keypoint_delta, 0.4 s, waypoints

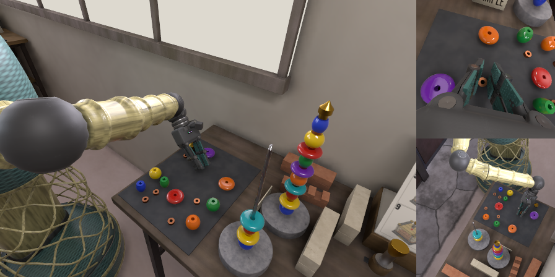R -11 574 592, 46 75 -48, -71 -1 -70, 19. Camera 605, 2 61 79, 100 -3 0

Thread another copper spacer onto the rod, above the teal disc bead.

R501478499494500494505501505
